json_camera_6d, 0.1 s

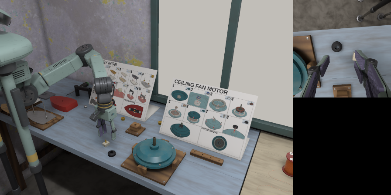R -177 166 1140, 1 88 47, -82 -27 51, 56. Base. Camera 1569, -2 -88 -47
{"arm": {"position": [-0.177, 0.166, 1.140], "rotation": [-0.575, 0.391, -0.718, -0.818, -0.265, 0.511], "gripper": 0.056}, "base": [0.000, 0.000, 0.000]}

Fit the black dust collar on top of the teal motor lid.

{"arm": {"position": [-0.168, 0.201, 1.142], "rotation": [-0.576, 0.390, -0.718, -0.817, -0.257, 0.516], "gripper": 0.056}, "base": [0.000, 0.000, 0.000]}
